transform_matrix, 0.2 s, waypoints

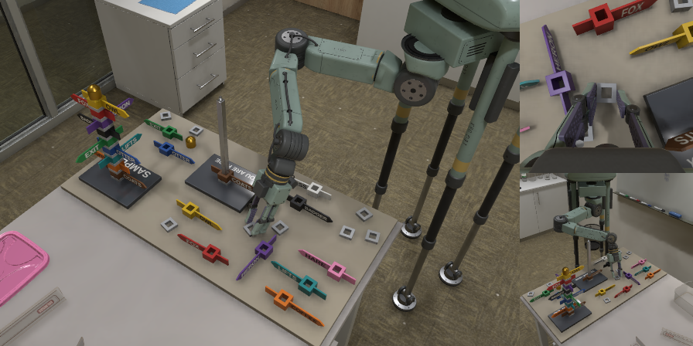R 750 80 791, 43 8 -90, 17 -99 0, 33. Base. Camera 1079 808 1802, -30 -63 -72, -91 42 0
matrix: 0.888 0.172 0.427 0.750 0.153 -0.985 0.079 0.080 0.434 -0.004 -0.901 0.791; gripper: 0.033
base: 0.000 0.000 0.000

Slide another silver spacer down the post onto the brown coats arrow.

matrix: 0.887 0.172 0.428 0.750 0.155 -0.985 0.076 0.080 0.435 -0.001 -0.901 0.793; gripper: 0.024
